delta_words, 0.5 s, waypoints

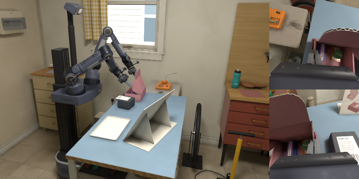R -24 633 1831, 72 65 -25, -37 4 -93, 2. L 38 626 2025, 51 85 -13, -18 -4 -98, 3. Base. Camera 776, 0 34 94, 100 -1 0

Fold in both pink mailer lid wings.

R left 7 down 10 away 2 tipnear 2 tipright 4 close 2 L left 8 down 10 away 4 tipnear 1 tipright 5 open 3 B500500500
